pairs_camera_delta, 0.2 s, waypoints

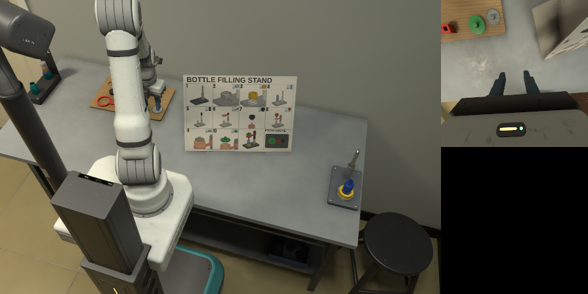R -253 -154 1462, 0 62 78, 96 23 -17, 39. Base. Camera 1246, 1 -62 -78

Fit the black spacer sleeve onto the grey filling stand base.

position x=-44 y=-25 z=+31 rotation rx=+0.1 ry=-0.4 rz=+0.3 | base forward=+0 left=+0 turn_left=+0.0
